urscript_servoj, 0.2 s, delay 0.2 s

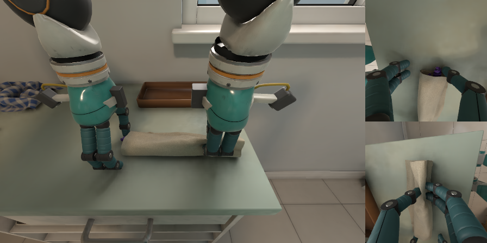R joints 81 41 -86 116 68 -78 -84, 362 -59 837, 11 0 -99, -99 2 -11, 4, tips 0 -17 146, 12 4 147, -12 4 147. L joints 106 44 -122 112 -89 45 82, 371 132 820, -3 0 -100, 100 -1 -3, 65, tips 0 42 146, 12 -40 147, -12 -40 147. Torso joints 486. Base. Head 0 42. Camera 192 0 1049, 74 0 -67, 0 -100 0
servoj([1.4127, 0.7072, -1.4973, 2.0213, 1.1899, -1.3620, -1.4654]) # right
rq_move(246) # right
set_thumb([0.000, -0.017, 0.146]) # right
set_index([0.012, 0.004, 0.147]) # right
set_middle([-0.012, 0.004, 0.147]) # right
servoj([1.8476, 0.7766, -2.1258, 1.9552, -1.5492, 0.7813, 1.4272]) # left
rq_move(123) # left
set_thumb([0.000, 0.042, 0.146]) # left
set_index([0.012, -0.040, 0.147]) # left
set_middle([-0.012, -0.040, 0.147]) # left
set_torso([0.486])
set_base([0.000, 0.000, 0.0000])
set_head([-0.0015, 0.7331])

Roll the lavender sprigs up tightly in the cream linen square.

servoj([1.4143, 0.7110, -1.4865, 1.9973, 1.2353, -1.3590, -1.5023]) # right
rq_move(236) # right
set_thumb([0.000, -0.014, 0.146]) # right
set_index([0.012, 0.013, 0.147]) # right
set_middle([-0.012, 0.013, 0.147]) # right
servoj([1.8830, 0.8090, -2.0978, 1.9699, -1.4787, 0.8226, 1.3767]) # left
rq_move(127) # left
set_thumb([0.000, 0.041, 0.146]) # left
set_index([0.012, -0.039, 0.147]) # left
set_middle([-0.012, -0.039, 0.147]) # left
